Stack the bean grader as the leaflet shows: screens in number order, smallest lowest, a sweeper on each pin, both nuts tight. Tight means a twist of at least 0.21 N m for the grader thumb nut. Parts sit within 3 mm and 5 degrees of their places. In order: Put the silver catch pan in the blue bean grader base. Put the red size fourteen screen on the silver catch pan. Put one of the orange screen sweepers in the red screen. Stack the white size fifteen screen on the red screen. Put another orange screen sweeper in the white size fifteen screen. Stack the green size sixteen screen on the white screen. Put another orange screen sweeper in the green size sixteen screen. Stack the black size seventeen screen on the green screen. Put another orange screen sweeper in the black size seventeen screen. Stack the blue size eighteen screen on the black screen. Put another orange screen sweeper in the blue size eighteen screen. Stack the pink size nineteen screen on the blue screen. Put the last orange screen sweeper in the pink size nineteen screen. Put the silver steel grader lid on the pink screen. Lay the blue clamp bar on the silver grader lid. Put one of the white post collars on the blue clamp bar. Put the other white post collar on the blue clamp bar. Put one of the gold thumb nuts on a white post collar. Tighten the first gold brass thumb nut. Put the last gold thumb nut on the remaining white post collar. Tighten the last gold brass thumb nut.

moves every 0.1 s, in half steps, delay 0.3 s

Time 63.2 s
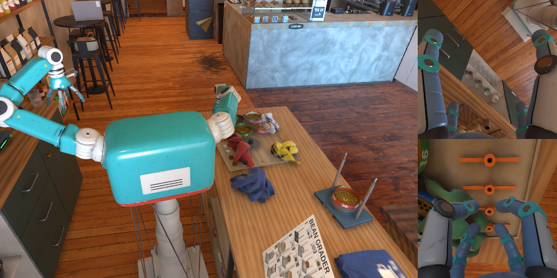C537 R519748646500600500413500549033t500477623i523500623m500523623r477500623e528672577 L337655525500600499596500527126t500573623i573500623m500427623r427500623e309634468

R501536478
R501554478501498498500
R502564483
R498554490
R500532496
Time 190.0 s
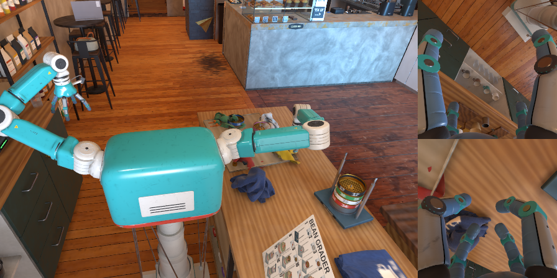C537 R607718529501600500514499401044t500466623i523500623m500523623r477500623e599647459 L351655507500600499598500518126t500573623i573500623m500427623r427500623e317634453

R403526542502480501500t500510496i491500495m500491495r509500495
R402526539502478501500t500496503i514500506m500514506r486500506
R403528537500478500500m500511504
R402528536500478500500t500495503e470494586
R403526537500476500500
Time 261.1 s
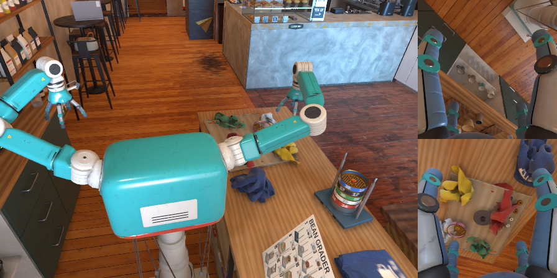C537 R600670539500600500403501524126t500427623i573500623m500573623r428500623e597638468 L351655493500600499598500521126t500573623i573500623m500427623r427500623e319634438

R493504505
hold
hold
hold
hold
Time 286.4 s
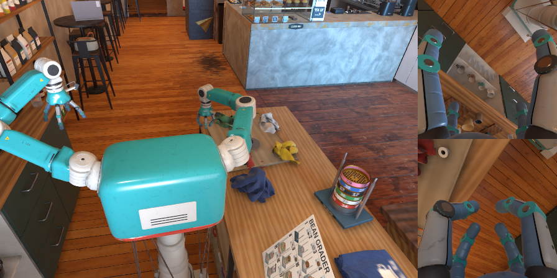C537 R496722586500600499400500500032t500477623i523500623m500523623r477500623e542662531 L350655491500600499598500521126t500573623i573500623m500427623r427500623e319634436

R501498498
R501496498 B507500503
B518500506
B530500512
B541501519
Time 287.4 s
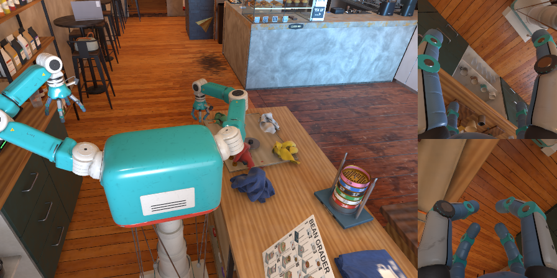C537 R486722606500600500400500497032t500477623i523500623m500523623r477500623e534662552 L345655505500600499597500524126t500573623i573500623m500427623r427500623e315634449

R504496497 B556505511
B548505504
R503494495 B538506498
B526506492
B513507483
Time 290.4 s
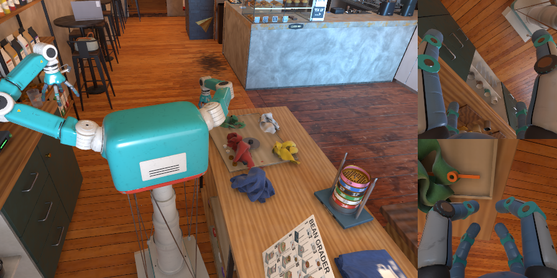C537 R498745666500600500411500545032t500477623i523500623m500523623r477500623e523675600 L327655537501600499594500534126t500573623i573500623m500427623r427500623e303634477

hold
hold
hold
R501496498
hold
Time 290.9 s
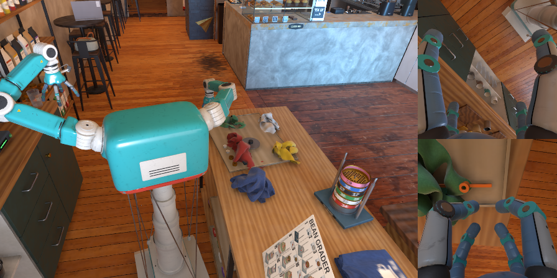C537 R502748665500600500413500549032t500477623i523500623m500523623r477500623e527675599 L327655536501600499594500534126t500573623i573500623m500427623r427500623e303634477

R501494498
hold
hold
hold
R512508495
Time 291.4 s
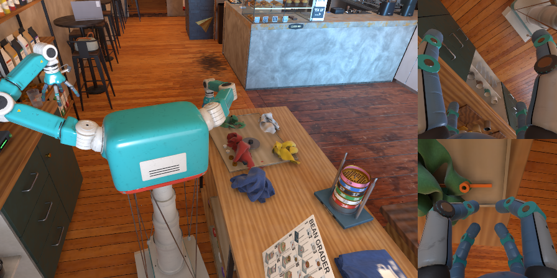C537 R502747665500600500413500549032t500477623i523500623m500523623r477500623e527675599 L327655536501600499594500534126t500573623i573500623m500427623r427500623e303634477

R527520492
R544534489
R551544489502500501500
R538550493
R518548496
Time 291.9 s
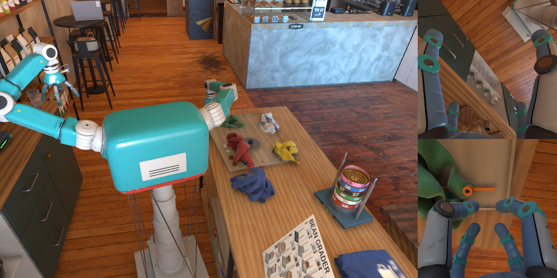C537 R505750664500600500413500549032t500477623i523500623m500523623r477500623e529676598 L327655536501600499594500534126t500573623i573500623m500427623r427500623e303634477

R504536497
R501524498
R500510500
hold
hold
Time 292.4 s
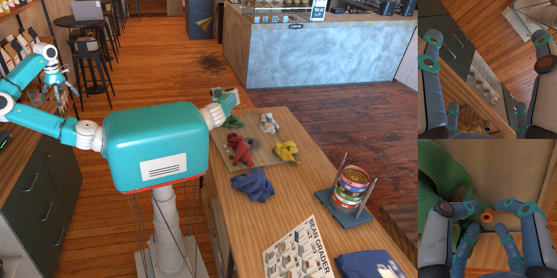C537 R513762662500600500413500549032t500477623i523500623m500523623r477500623e531683597 L327655537501600499594500534126t500573623i573500623m500427623r427500623e303634477

hold
R501498498t500508500i492500500m500491500r509500500
Rt500503499i494500498m500494498r506500498
Rt500514494i479500490m500479490r521500490
Rt500504500i495500500m500495500r505500500
Rt500501502i505500503m500502503r498500503
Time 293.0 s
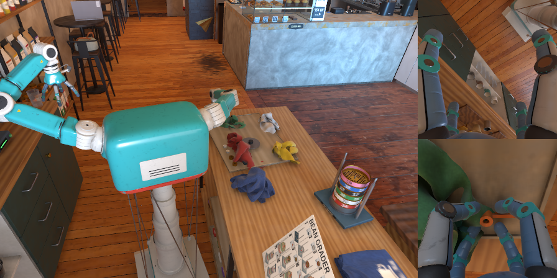C537 R513764662500600500413500549025t500481623i520500623m500520624r480500624e530684597 L327655536501600499594500534126t500573623i573500623m500427623r427500623e303634477

Rt500505497i491500495m500492496r509500495
Rt500517488i474500481m500474481r527500480
Rt500525483i465500473m500466472r534500472
R501488498m500468475r532500475
R501472498t500522486i468500476m500473480r527500480
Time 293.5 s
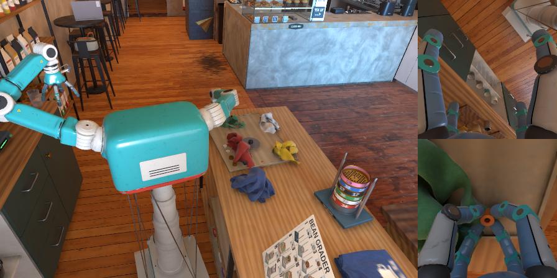C537 R513764662500600500413500549012t500486621i514500621m500512621r488500621e530684597 L327655536501600499594500534126t500573623i573500623m500427623r427500623e303634477

R493450501t500520487i469500478m500476483r523500484
R478430502
R455428503499494502500
R434446506499484502500
R417462508500480500500
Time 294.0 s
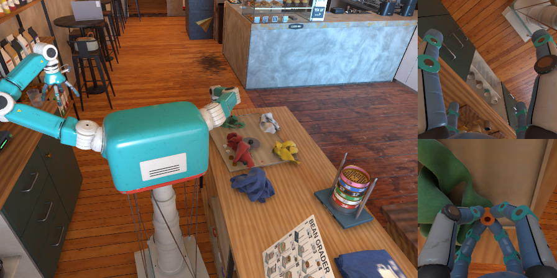C537 R512757663500600500413500549009t500487621i514500622m500509620r491500620e531681597 L327655536501600499594500534126t500573623i573500623m500427623r427500623e303634477

R410468511500480500500
R411468510500480500500i469499477m501476483r524499484
R417468508500480500500i469499477m501476483r523499484
R419470500500480500500t500521486i469499476m501476483r524499483
R420470489500484500500i469499476m501476483r523498483
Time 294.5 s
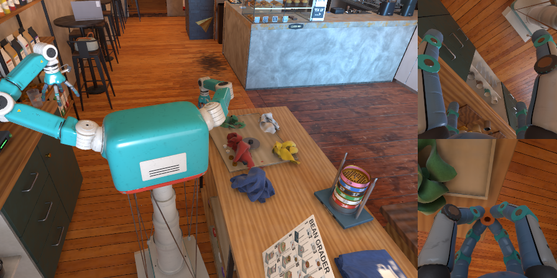C537 R491744665499600500406499535009t500486621i514500622m500509620r491500620e522675600 L327655537501600499594500534126t500573623i573500623m500427623r427500623e303634477

R435472481501488498500t500521487i469498477m502476484r523498484
R457480479501492498500i469498477m502477484r523498484
R477488483i469498476m502477483r523498484
R491494491t501520487i470498477m502477484r522498485
Ri470498478m502478485r521498486
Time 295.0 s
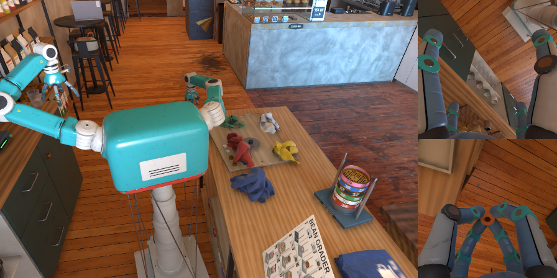C537 R471737664500600500402500520009t500486622i514500622m500509621r491500620e507672602 L327655536501600499594500534126t500573623i573500623m500427623r427500623e303634477

Ri471498478m502479485r521498486
Rt501519488i471498479m502479486r520497487
Rt501519488i471497479m503479486r520497487 B497500499
Rt501519488i471497479m503480486r520497487 B489500497
Rt501519488i471497479m503480486r520497487 B479500494
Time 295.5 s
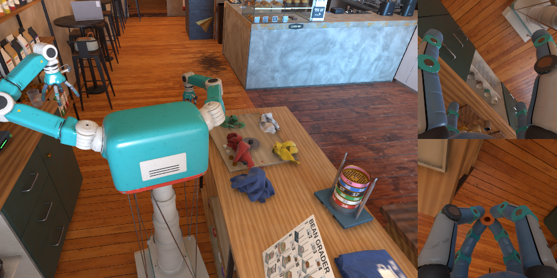C537 R468736662500600500402500520009t500486622i514500622m500510621r490500621e507671603 L327655537501600499594500534126t500573623i573500623m500427623r427500623e303634477

Rt501519488i471497479m503480487r519497488 B468500492
Rt501519488i471497479m503480487r519497488 B457500489
Rt501519488i471497479m503481487r519497488 B449500486
Rt501519488i471497479m503481487r519497488 B443500484
Rt501519488i471497479m503481487r519497488 B438499481
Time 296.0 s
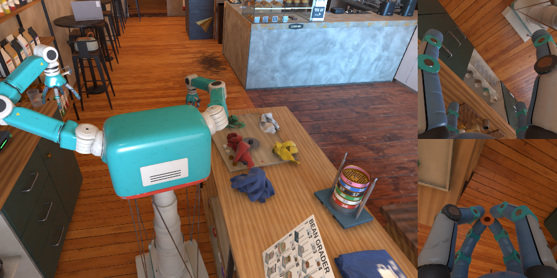C537 R475737651500600500402500522010t500486622i513500622m500510621r490500621e512671593 L331655528501600499595500533126t500573623i573500623m500427623r427500623e305634470

Rt501519488i471497479m503481488r519496489 B436499480
R503496495t501519488i471497479m503481488r518496489 B436499477
Rt501519488i471497479m503481488r519496489 B439499477
Rt501519488i471497479m503481488r518496488 B443499476
Rt501519488i472497479m503482488r518496489 B449499476
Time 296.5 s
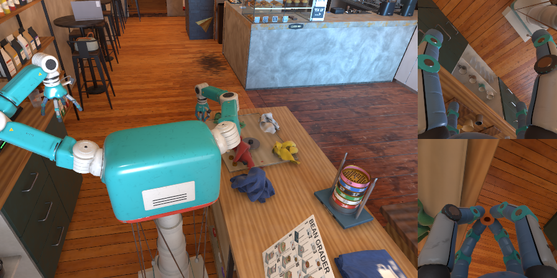C537 R493736618500600500403500526010t500486622i513500622m500510621r490500621e526671559 L343655501500600499596500528126t500573623i573500623m500427623r427500623e314634446

Rt501519488i472497479m504482488r518496489 L500498500 B458499476
Rt501519488i472497479m504482489r517496489 B468498478
Rt501519488i472496479m504482489r517496489 B479498480
Rt501519488i472496479m504483489r517496489 B490498481
R500500504t501519488i472496479m504482489r517496490
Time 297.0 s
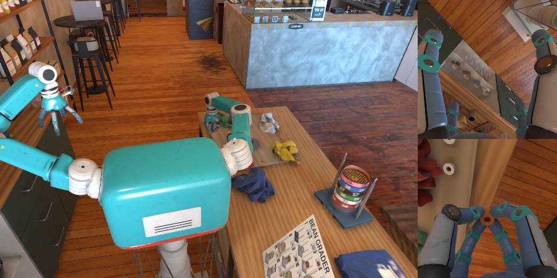C537 R506736589500600500404500530010t500486622i513500622m500510621r490500621e538671528 L352654479500600499597500525126t500573623i573500623m500427623r427500623e321634424

R498500504t501519488i472496479m504483489r517496490
Rt501519488i471496479m504483489r517496490
Rt501519488i472496479m504483489r517496490
Rt501519488i472496479m504483490r517495490
Rt501519488i471496479m504483490r517495490 L500498500
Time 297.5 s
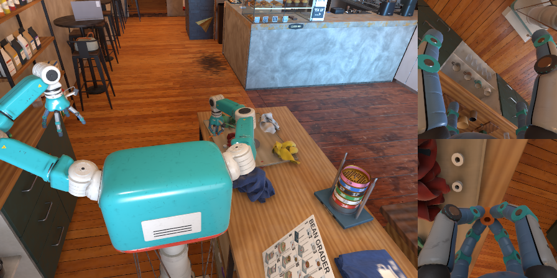C537 R512737585500600500406500533010t500487622i513500622m500510621r490500621e542671520 L354655480500600499598500521126t500573623i573500623m500427623r427500623e323634423

Rt501519488i471496479m504483490r517495490
Rt501519488i471496479m504483490r516495490
Rt501519488i472496479m504483490r516495490
R502496496t501519488i472496479m504483490r516495490 B500500500
R510492485500498500500t501519488i472496479m504484490r516495490
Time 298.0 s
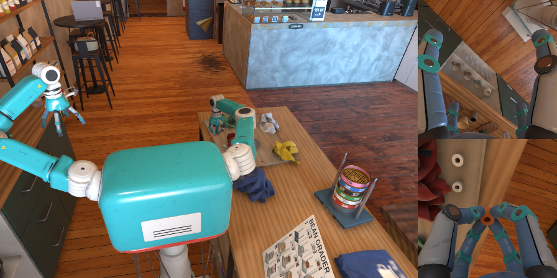C537 R512737585500600500406500533010t500487622i513500622m500510622r490500622e543671520 L354655480500600499598500521126t500573623i573500623m500427623r427500623e323634424

R521486468500494500500t501518488i472496479m504484490r516495491
R539478444500488500500t501518488i472496479m504484490r516495491
R552472423500486500500t501518488i472496479m504484490r516495491
R558468415500486500500t501520487i470496477m504482488r518495489
R560468416499486502500t501522485i467496473m504478485r522495485
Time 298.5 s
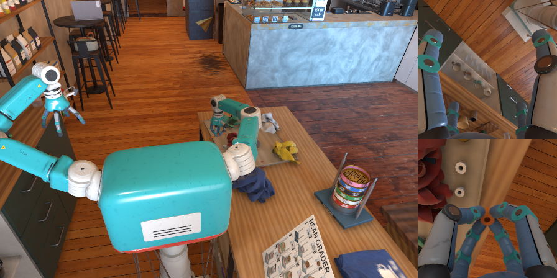C537 R515735580500600500404500529010t500487622i513500622m500511622r489500622e549669519 L354655480501600499598500521126t500573623i573500623m500427623r427500623e323634424

R567466420499486502500t501524482i465496469m504475481r525495481
R573466426499484502500t501525481i464497467m504474480r526496480
R580466434500482500500t501525481i464496468m504474480r526495481
R584466440498478499500t501526480i464497467m504473480r526496481
R585466443498478499500t501526479i463497466m504472479r527496480
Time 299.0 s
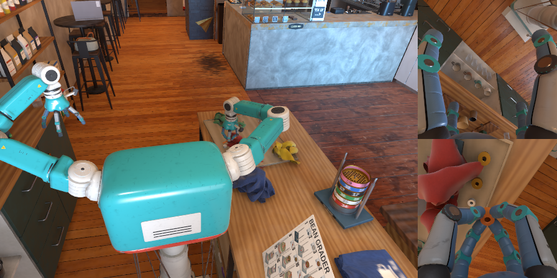C537 R532727558500600501401500516009t500487621i513500621m500510621r490500621e576661505 L354655479501600499598500521126t500573623i573500623m500427623r427500623e323634424

R585466446497482501500t501526480i463496466m504472479r527496480
R587466447499482502500t501525481i463496466m504473479r527495480
R586466444500482500500t501525481i463496465m504472478r527495479
R586466444498484499500t501525481i463496466m504473479r527495480
R585466446498484499500t501525481i463496466m504473479r526495480
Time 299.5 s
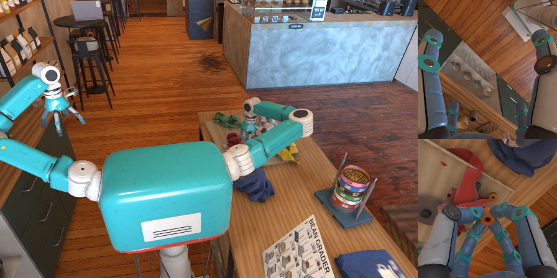C537 R555718542499600500400499497009t500487621i513500622m500510621r490500621e594652485 L354655479500600499598500521126t500573623i573500623m500427623r427500623e323634424

R585466446500482500500t501525480i463496465m504473478r526495480
R585466446500482500500t501525481i463496465m504473479r526495480
R585468446500484500500t501526480i463496465m504473479r526495480
R587468447500484500500t501526480i463496465m504472479r527495480
R588470445500482500500t501526480i463496464m505472478r527495480e500486432
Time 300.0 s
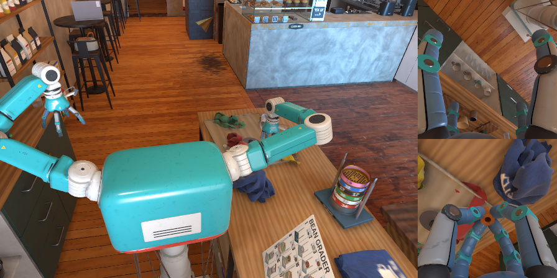C537 R579709527500600500402500481009t500487621i513500621m500510621r490500621e602643461 L354655479500600499598500521126t500573623i573500623m500427623r427500623e323634424

R586474444498482499500t501525480i463496464m505473478r526495480e498490436
R588478445498482499500t501525481i463496465m505473479r526495481e496492444
R589480443500484500500t501525480i463496464m505473479r526495480
R589482443500484500500t501526480i462496464m505473479r526495480
R589484443500482500500t501526480i462496464m505473479r526495481
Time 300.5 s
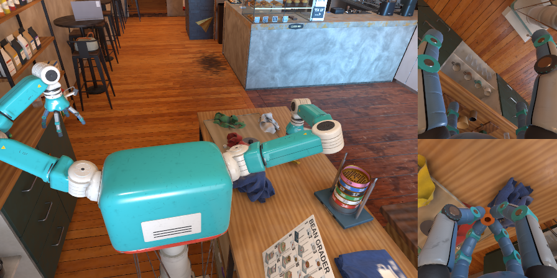C537 R603701511500600500406500465009t500487621i513500621m500510621r490500621e602638441 L355655479500600499598500521126t500573623i573500623m500427623r427500623e323634424

R588484445500482500500t501526480i462496464m505473479r526495481
R588484445500482500500t501526480i462496463m505473479r526495480
R589484443500482500500t501526480i462496463m505473479r526495480e499508484
R589484443500482500500t501526480i462496463m505473479r526495481e503512490
R588484445501482498500t501526480i462496463m505473479r526494481e504510497
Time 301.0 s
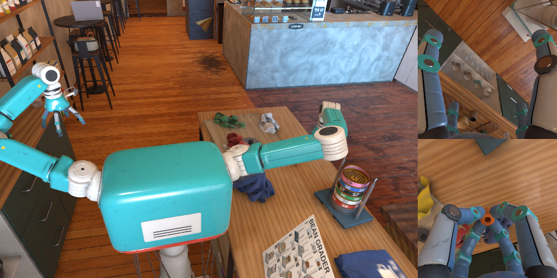C537 R627697495499600500413500451009t500487621i513500621m500510621r490500621e600636430 L354655479500600499598500521126t500573623i573500623m500427623r427500623e323634424

R588484445499484497500t501526480i462496463m505473479r526494481
R587486447498482499500t501526480i462496463m505473479r525494481
R582492453500480500500t501526481i462496464m505473480r525494482
R569526468t501526481i462496464m505474480r525494482
R555558486501496498500t501526480i462496463m506474480r525494482
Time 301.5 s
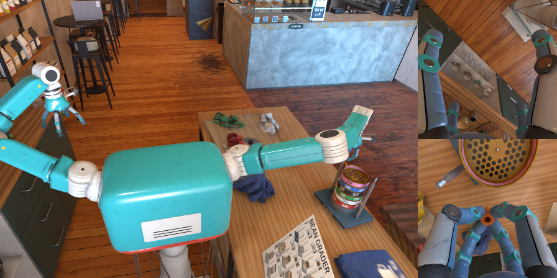C537 R652693479500600500422500437009t500487621i513500621m500510621r490500621e600638428 L354655479500600499598500521126t500573623i573500623m500427623r427500623e323634424

R538560497t501525480i462496463m506474480r525494482
R523544503t501525481i463496464m506474481r525494483
R510522503t501526480i463496463m506474480r525494482
Rt501526480i462496463m506474480r525494482
Rt502525481i462496463m506474481r525494482
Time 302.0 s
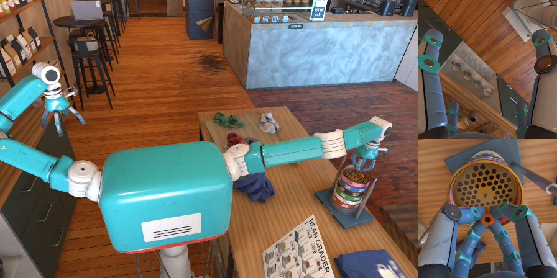C537 R667703474500600500427500431009t500487621i513500621m500510621r490500621e604644438 L355655479500600499598500521126t500573623i573500623m500427623r427500623e323634424

Rt502525481i462496463m506474481r525494482
R500500500t502525480i463496463m506474481r524494482
R497514501t502525481i463496463m506475481r524494483
R495528502t502525481i462496463m506475481r524494483
R496528500t502526480i462496462m506474480r525494482
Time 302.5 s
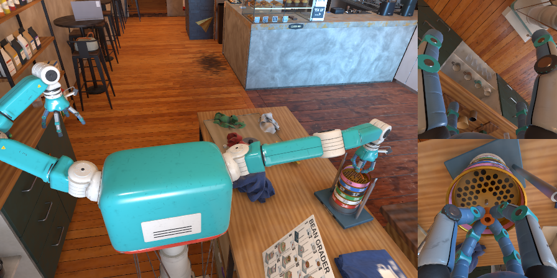C537 R668705474500600500427500431009t500487621i513500621m500510621r490500621e604645440 L354655479500600499598500521126t500573623i573500623m500427623r427500623e323634424

R498522499t502526480i462496462m506474481r525494482e504510497
R500516500t502526480i462496462m506474481r524493482
R501514498t502525481i462496463m506475481r524493483
R500512500t502525480i462496462m506475481r524493483
R500512500t502525480i462496462m506475481r524493483
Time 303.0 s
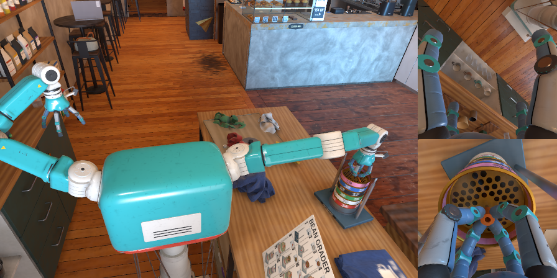C537 R667712474500600500427500431009t500487621i513500621m500510621r490500621e604646440 L354655479500600499598500521126t500573623i573500623m500427623r427500623e323634424

R500510500t502526480i462495462m506475481r524493483
R501508498t502526480i462496462m506474481r524493483
R501504498t502526479i462496461m506474480r525493482
Rt502526480i462496461m507474480r525493482
Rt502526480i462496461m507474481r525493482
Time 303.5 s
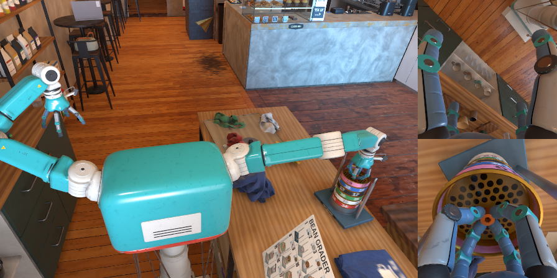C537 R667716474500600500427500431009t500487621i513500621m500510621r490500621e605647441 L354655479500600499598500521126t500573623i573500623m500427623r427500623e323634424

Rt502526480i462496461m507474481r525493482
Rt501522485i465497469m504477485r521496486
Rt500509495i485498491m503491495r508497496
Rt500499500i501500500m500501500r499500500
R500498500t500498500i502500500m500502500r498500500
R500494500t500498500i502500500m500503500r498500500
R501478498t500497500i503500500m500503500r497500500
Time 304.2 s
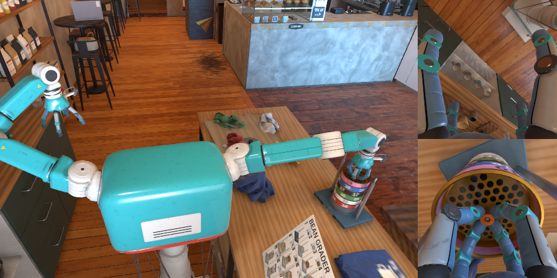C537 R667716474500600500427500431011t500486621i514500622m500510621r489500622e605647441 L354655479500600499598500521126t500573623i573500623m500427623r427500623e323634424

R501456498t500487501i512500501m500514501r485500501
R498428499t500485501i515500501m500517501r482500501
R493408501t500489501m500515501
R466420514499496502500
R435446529499494502500
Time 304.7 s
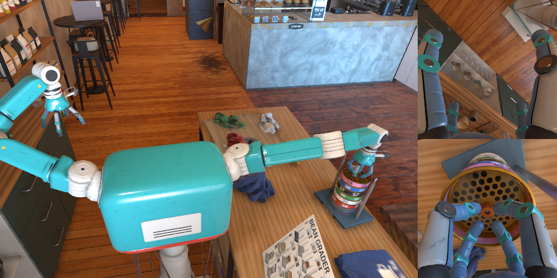C537 R667709474500600500427500431029t500477622i522500622m500519622r480500622e604646440 L355655479500600499598500521126t500573623i573500623m500427623r427500623e323634424

R413468540500494500500t500499500e487482448
R402482543500494500500m500501500e488488455
R401490545500494500500r499500500e489490469
R401492545500492500500e492492480
R400492547500492500500
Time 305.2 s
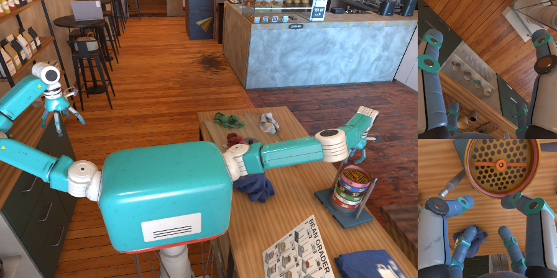C537 R652694481500600500430500428049t500469623i531500623m500531623r469500623e602640431 L354655479500600499598500521126t500573623i573500623m500427623r427500623e323634424

R402496548499492502500
R411510553501494503500
R416524560501494503500
R424540562500494500500
R433554562500494500500
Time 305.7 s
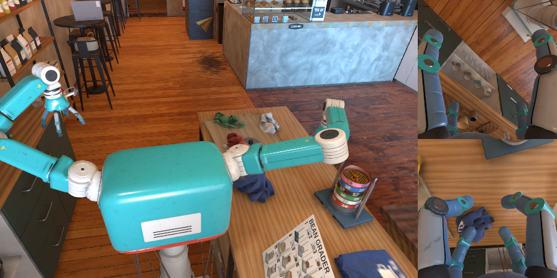C537 R625693495501600500435500424049t500468623i532500623m500531623r468500623e600637427 L354655479500600499598500521126t500573623i573500623m500427623r427500623e323634424

R438562562500492500500
R440564561502492501500
R441564559502494501500
R444562554500494500500
R456548545500494500500
